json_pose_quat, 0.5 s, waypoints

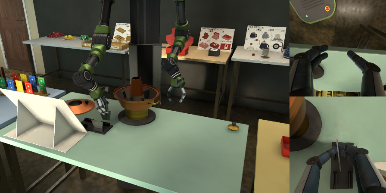R 559 -176 102, 21 42 -88, 97 -22 12, 0, tips 0 -8 145, 12 8 146, -12 8 146. L 281 229 63, 21 -7 -97, 34 94 0, 48, tips 0 33 146, 12 -32 146, -12 -32 147. Base. Camera 1799 143 736, -92 -7 -40, -8 100 -1
{"right": {"position": [0.559, -0.176, 0.102], "rotation": [0.098, -0.750, -0.615, -0.221], "gripper": 0.000, "thumb": [0.000, -0.008, 0.145], "index": [0.012, 0.008, 0.146], "middle": [-0.012, 0.008, 0.146]}, "left": {"position": [0.281, 0.229, 0.063], "rotation": [0.112, 0.174, 0.978, -0.018], "gripper": 0.048, "thumb": [0.000, 0.033, 0.146], "index": [0.012, -0.032, 0.146], "middle": [-0.012, -0.032, 0.147]}, "base": [0.000, 0.000, 0.000]}

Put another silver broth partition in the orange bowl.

{"right": {"position": [0.600, -0.099, 0.187], "rotation": [0.039, -0.375, -0.895, -0.237], "thumb": [0.000, 0.001, 0.140], "index": [0.012, 0.001, 0.143], "middle": [-0.012, 0.001, 0.143]}, "left": {"position": [0.282, 0.229, 0.062], "rotation": [0.112, 0.174, 0.978, -0.019]}}
